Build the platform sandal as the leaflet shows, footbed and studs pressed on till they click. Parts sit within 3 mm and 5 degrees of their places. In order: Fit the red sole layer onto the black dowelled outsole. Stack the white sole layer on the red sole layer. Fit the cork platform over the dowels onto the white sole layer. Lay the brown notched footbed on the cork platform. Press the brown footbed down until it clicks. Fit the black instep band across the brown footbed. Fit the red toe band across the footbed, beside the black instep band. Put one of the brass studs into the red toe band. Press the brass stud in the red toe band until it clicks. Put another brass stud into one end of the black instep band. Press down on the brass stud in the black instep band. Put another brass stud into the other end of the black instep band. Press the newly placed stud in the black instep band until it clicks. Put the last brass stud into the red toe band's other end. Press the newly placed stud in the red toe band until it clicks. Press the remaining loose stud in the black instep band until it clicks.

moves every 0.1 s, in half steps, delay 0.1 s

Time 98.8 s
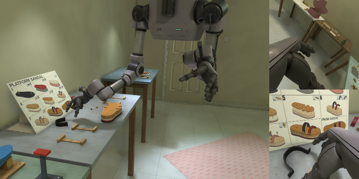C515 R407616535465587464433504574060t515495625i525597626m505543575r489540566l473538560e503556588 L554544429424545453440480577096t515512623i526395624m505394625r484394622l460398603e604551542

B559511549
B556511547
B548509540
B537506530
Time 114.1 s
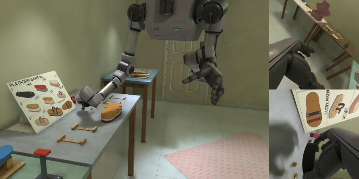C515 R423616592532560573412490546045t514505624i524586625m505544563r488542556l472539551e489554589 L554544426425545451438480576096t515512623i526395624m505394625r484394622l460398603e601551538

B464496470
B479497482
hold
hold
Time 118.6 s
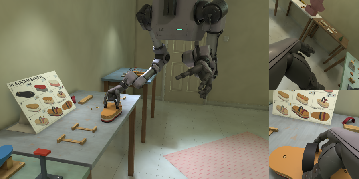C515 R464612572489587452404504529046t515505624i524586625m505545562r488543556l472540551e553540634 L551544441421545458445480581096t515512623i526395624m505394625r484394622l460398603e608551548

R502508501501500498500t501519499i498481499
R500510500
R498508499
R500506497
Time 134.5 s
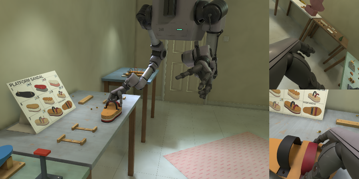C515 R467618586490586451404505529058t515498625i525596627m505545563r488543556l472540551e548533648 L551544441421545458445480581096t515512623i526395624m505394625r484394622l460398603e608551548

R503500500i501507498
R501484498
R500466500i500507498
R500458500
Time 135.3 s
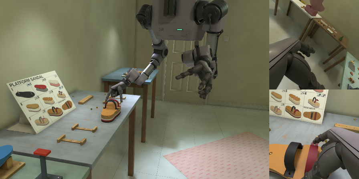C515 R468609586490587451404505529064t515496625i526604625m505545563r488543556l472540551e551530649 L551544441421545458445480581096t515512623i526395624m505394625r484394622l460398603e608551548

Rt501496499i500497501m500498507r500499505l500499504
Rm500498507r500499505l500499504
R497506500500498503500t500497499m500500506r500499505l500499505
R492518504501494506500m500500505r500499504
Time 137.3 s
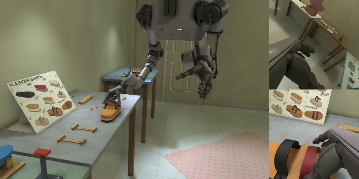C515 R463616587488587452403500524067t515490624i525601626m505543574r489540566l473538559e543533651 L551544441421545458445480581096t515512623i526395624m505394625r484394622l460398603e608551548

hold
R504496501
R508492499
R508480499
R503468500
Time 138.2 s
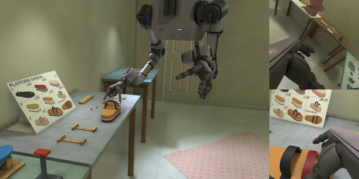C515 R464608587488587452403500524067t515490624i525601626m505543574r489540566l473538559e546530653 L551544441421545458445480581096t515512623i526395624m505394625r484394622l460398603e608551548

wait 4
Rt500499500i500502499
Rt500498500i500503499
Rt500498500
hold
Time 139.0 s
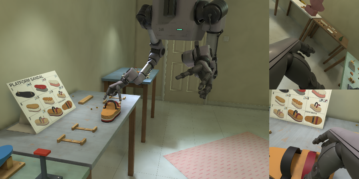C515 R464608587488587452403500524069t515489623i525601626m505543574r489540566l473538559e546529654 L551544441421545458445480581096t515512623i526395624m505394625r484394622l460398603e608551548

Rt500499500i500503499
hold
hold
R497502516504500501500t500502501i500498501
R495504532510498500500t500505502i499494501
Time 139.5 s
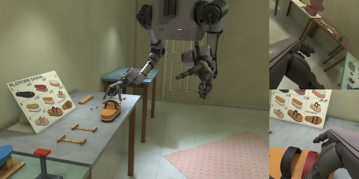C515 R464608587488587452403500524071t515488623i526604625m505543574r489540566l473538559e546529654 L551544441421545458445480581096t515512623i526395624m505394625r484394622l460398603e608551548

R490506554516496500500t500508501i499491500
R487508567521496499500t500510501i499490500
R485512578526496500500t500512500i499490497
R487512582527494502500i499490493
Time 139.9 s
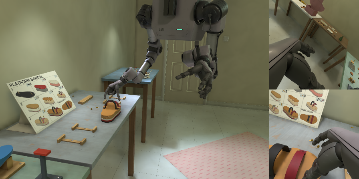C515 R462609597489591461402498522059t515495624i525594626m505543574r489540566l473538559e541525661 L551544441421545458445480581096t515512623i526395624m505394625r484394622l460398603e608551548

R484512585527494502500i499490489
R483512584527496502500t500501496i499491487
R482512581527496502500t500505492i499491491
R485512581524496502500t500508488i499491495
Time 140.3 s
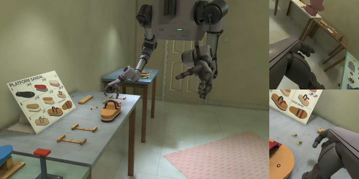C515 R459612616489597479402493517042t515504624i524580614m505543574r489540566l473538559e531517669 L551544441421545458446480581096t515512623i526395624m505394625r484394622l460398603e608551548

R483512584526496503500t500510487i499490499
R483512584526496503500t500510491
R481514583526494503500t500510495i499495500
R480514582524494502500t500510499i499496500
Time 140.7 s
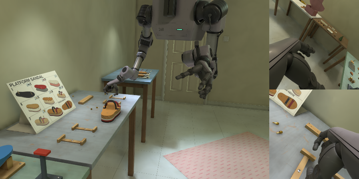C515 R455615634488599497401489512025t515516610i523568610m505543574r489540566l473538559e524511674 L551544441421545458445480581096t515512623i526395624m505394625r484394622l460398603e608551548

R480512582524496502500t500505500
R478512583526496503500
R478512583526496503500t500501500
R480514582526496503500t500502500
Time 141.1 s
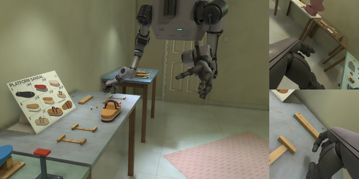C515 R451617652486598514401485506014t515524609i522564610m505543574r489540566l473538559e518508676 L551544441421545458445480581096t515512623i526395624m505394625r484394622l460398603e608551548

R478514580525494505500t500503500
R477514582525494505500t500500499i500499499
R477512582524494502500t501503498i500496498m500500499r500500499l500500499
R476514579524496502500t500502500i500501500m500501500r500499500l500500501
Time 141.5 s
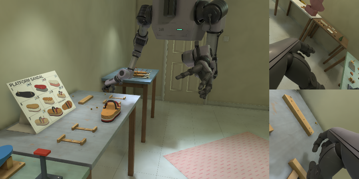C515 R446620670483594531402482499012t515527609i522564610m505543574r489540566l473538559e514510675 L551544441421545458445480581096t515512623i526395624m505394625r484394622l460398603e608551548

R477520572520496504500t500503499i500498499r500500499l500500499
R480526562516496503500t500501501i500502501m500500501r500500501l500500501
R487528544510498500500
R491524524504500501500
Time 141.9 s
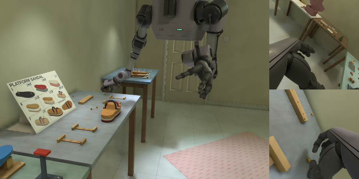C515 R442624686480588544402481493009t516529608i522562609m505544574r489540565l473538559e511515672 L551544441421545458445480581096t515512623i526395624m505394625r484394622l460398603e608551548

R497514510
R499506504
hold
hold
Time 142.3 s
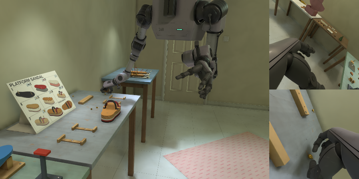C515 R440627690479587545402481492010t516529609i522564609m505543574r489540566l473538560e510519670 L551544441421545458445480581096t515512623i526395624m505394625r484394622l460398603e608551548

R494504501
R489508504
R486510504
R489512507503500500500
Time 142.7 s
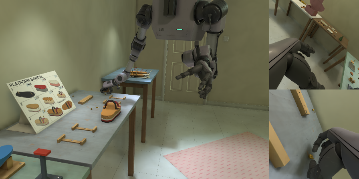C515 R439628690480587545402481492010t516529609i522564609m505543574r489540566l473538560e509520669 L551544441421545458445480581096t515512623i526395624m505394625r484394622l460398603e608551548

R494512508
R495512506500500500500
R497508503
hold
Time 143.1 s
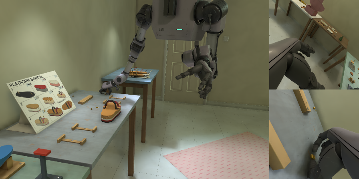C515 R438631692479586546402481492009t515529608i522564609m505543574r489540566l473538560e507522666 L551544441421545458445480581096t515512623i526395624m505394625r484394622l460398603e608551548

hold
Rt501502501i500497500
Rt501504501i500495500
hold
Ri500495500
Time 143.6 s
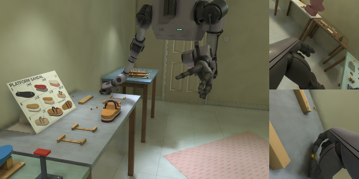C515 R438631692480586546402481492006t515531608i522561609m505543574r489540566l473538560e507523666 L551544441421545458445480581096t515512623i526395624m505394625r484394622l460398603e608551548

Rt501502501i500495500
R500502500i500495500
Rt501503501i500495500
Rt501500500i500499499l500500499
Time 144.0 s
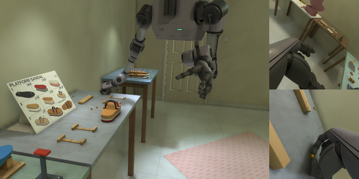C515 R437631692480586546402481492001t515534608i522556610m505543574r489540566l473538560e507523666 L551544441421545458445480581096t515512623i526395624m505394625r484394622l460398603e608551548

Rt501502498i500497498m500500498r500500498l500500498
Rt502504497i500497497m500500497r500500497l500500497
R501496498t501503499m500500497
R498484499t501504499i500495498m500500497r500500497l500500498
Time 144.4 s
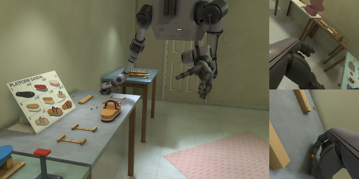C515 R437631692480586546402481492000t515535607i522555609m505543573r489540565l473538558e507523666 L551544441421545458445480581096t515512623i526395624m505394625r484394622l460398603e608551548

R498468493499500502500t501502500i500497499m500500497r500500497l500500498
R498452483496502502500i500498500m500500497l500500498
R500454459487506503500m500500497r500501498l500501498
R501470426476512507500t500502499
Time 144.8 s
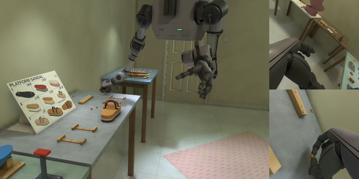C515 R437625690479587545402480493000t515534608i522555609m505544569r489540561l473538556e508517671 L551544441421545458445480581096t515512623i526395624m505394625r484394622l460398603e608551548

R501484405470514509500t500503499i500497498r500501499
R501488395467514509500r500501499l500501499
R499488398470514509500t501504499i500496498m500501498r500501498
R500488399470516509500l500501498
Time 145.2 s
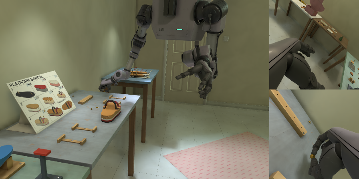C515 R437620674479593531403476505000t515534608i522555609m505544567r488541560l473539554e511513673 L551544441421545458445480581096t515512623i526395624m505394625r484394622l460398603e608551548

R500490399468516507500i500496498m500501497r500501498
R500488396467516509500t501505498i500495497r500501498l500501498
R500488399468514510500i500495498
R502490403470514509500t501504498i500496498
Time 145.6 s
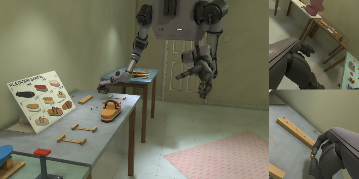C515 R437618649475596510407473524000t515535608i522554609m505545564r488543557l472540552e515517671 L551544441421545458445480581096t515512623i526395624m505394625r484394622l460398603e608551548

R500492418474512507500t501502499i500497499m500500502r500499501l500499501
R501494439481508505500m500499503r500498502l500499502
R501496464489504504500r500498503
Rm500499502l500499502
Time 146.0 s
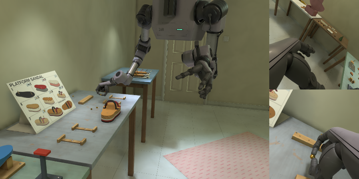C515 R437616631470595494411474537000t515535608i522554610m505544565r488542558l472540552e520524666 L551543440421545458445480581096t515512623i526395624m505394625r484394622l460398603e608551548

hold
hold
hold
hold
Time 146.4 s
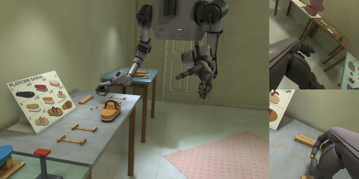C515 R437616630469595493411474538000t515534608i522554610m505543567r488541560l473539554e521525665 L551544441421545458445480581096t515512623i526395624m505394625r484394622l460398603e608551548

hold
B497495506
B492486515
B486475526
B481465537
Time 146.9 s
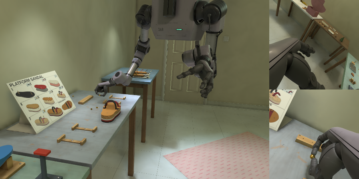C515 R434616629469595492410474535000t515534608i522554610m505543567r488541560l473539554e518525666 L554543444422545456443480580096t515512623i526395624m505394625r484394622l460398603e608551551

B477457546
R499500502498500499500 B473450554
B471445559
B469441563
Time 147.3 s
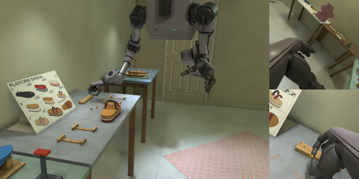C515 R420616631471595487406474523000t515534608i522554610m505543567r488541560l473539554e499525678 L564543464429545446433480571096t515512623i526395624m505394625r484394622l460398603e603551575

R497498500 B469440563
B469439564
B470442561
B472447556
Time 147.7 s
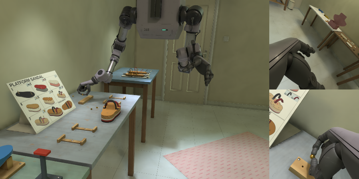C515 R400616630474595482404474505000t515534608i522554610m505543567r488541560l473539554e470525691 L572544493440545434421480557096t515512623i526395624m505394625r484394622l460398603e591551609

B475454550
B479461542
B484470533
B489480522
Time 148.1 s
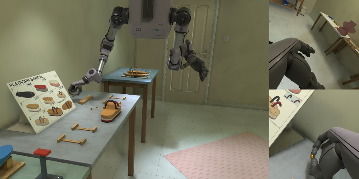C515 R385616627477595479404474491000t515534608i522554610m505543567r488541560l473539554e444525697 L575544515450545426413480546096t515512623i526395624m505394625r484394622l460398603e576551634

B495491511
hold
hold
hold
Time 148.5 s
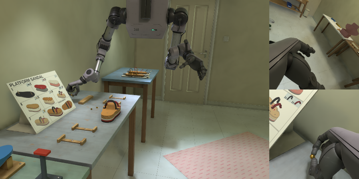C515 R383616625477595478404474488000t515534608i522554610m505543567r488541560l473539554e437525697 L576543519453545424412480543096t515512623i526395624m505394625r484394622l460398603e571551640

hold
hold
hold
R508496496502498494500
R519492492504494485500
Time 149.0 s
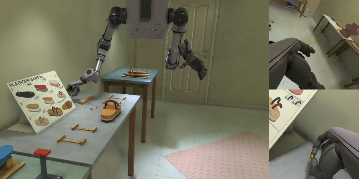C515 R383616625477595478404474488000t515534608i522554610m505543567r488541560l473539554e437525697 L576544518453545424412480543096t515512623i526395624m505394625r484394622l460398603e571551640

R533490485505490478500
R542490483504486473500
R551492479504482470500
R552492478503480468500
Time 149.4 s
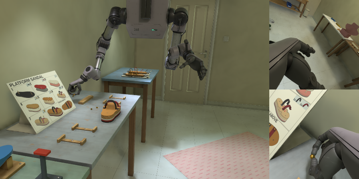C515 R389614622493598480402489481000t515534608i522554610m505543567r488541560l473539554e435521699 L576544519453545424412480543096t515512623i526395624m505394625r484394622l460398603e571551640

R552494475500480469500
R553496476498480467500
R554498475497478469500t500503500i500497498m500500501r500500501
R554498472496476471500t500503499
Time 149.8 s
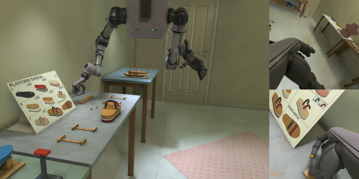C515 R401613617518597481406511467000t515534608i522554610m505543567r488541560l473539554e432518701 L576544519453545424412480543096t515512623i526395624m505394625r484394622l460398603e571551640

R555500470493476471500t501504499i500496497m500501499r500501499
R554500469492476472500i500495497m500501498l500501499
R555500468489476473500t501505498m500500497r500501498l500501498
R555500468488476474500m500500497r500501498
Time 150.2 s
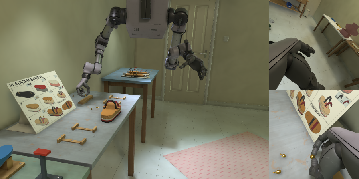C515 R414613611540590482417527451000t514535608i521554609m505544567r488542559l473539554e431519700 L576544519453545424412480543096t515512623i526395624m505394625r484394622l460398603e571551640

R555500468486478476500r500501498l500501498
R554502466485478474500m500501498r500501498
R555502465483476476500
R553502464482476478500
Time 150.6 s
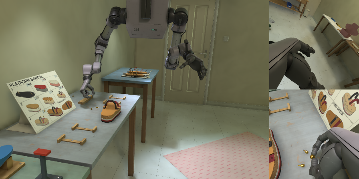C515 R425612605557580481430534437000t514535608i521554609m505544564r488543557l472540552e431522697 L576544519453545424412480543096t515512623i526395624m505394625r484394622l460398603e571551640

R556504463481476476500
R555504462479478478500
R555502462478480479500
R556504460477480481500
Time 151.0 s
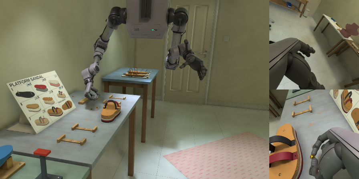C515 R439613596574565482450534420000t514535608i521554609m505545563r488543556l472540551e431527691 L576544519453545424412480543096t515512623i526395624m505394625r484394622l460398603e571551640

R553506461477480481500
R546510463478482482500
R530522476486490489500
R515532489494496495500
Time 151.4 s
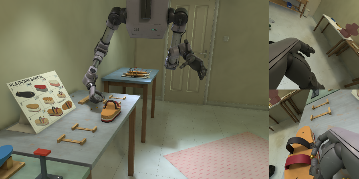C515 R450613588584552482466524409000t514535608i521554609m505545563r488543556l472540551e434535683 L576544519453545424412480543096t515512623i526395624m505394625r484394622l460398603e571551640

R504524498498498499500i500496498
R500510500t502503499i500498499m500500501r500499501
Rt502502499m500499503r500499502l500499502
R500500500500500500500r500499503
